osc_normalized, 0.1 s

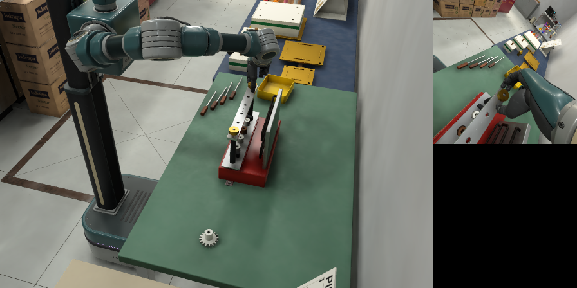R 542 25 195, -1 -2 -100, -26 96 -2, 38, tips 15 21 124, 24 74 125, 6 74 125, -10 40 66, -21 39 60. Base. Camera 733 -1131 918, -20 74 -65, 96 27 1

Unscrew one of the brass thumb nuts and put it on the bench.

[-0.002, 0.007, -0.001, -0.002, -0.005, -0.340, 0.21, 0.000, 0.000, 0.000, 0.000, 0.000, 0.000, 0.000, 0.000, 0.000, 0.000, 0.000, 0.000, 0.000, 0.000, 0.000, 0.000, 0.000, 0.000]
